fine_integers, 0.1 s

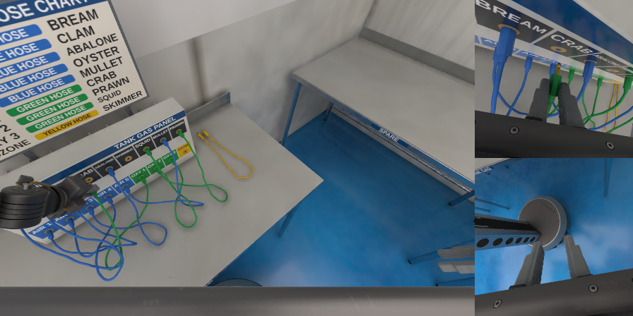R 222 -491 236, 9 54 -84, 74 -60 -30, 30. L 422 441 199, 58 -1 -81, 57 -70 42, 14. Base. Head 0 54. Camera 123 0 789, 58 0 -81, 0 -100 0
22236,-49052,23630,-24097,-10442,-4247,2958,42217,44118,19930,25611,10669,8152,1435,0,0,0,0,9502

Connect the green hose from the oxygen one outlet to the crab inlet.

22233,-49039,23638,-24099,-10443,-4247,2958,42322,44216,19770,25567,10717,8212,0,4,2,1,-24,9522
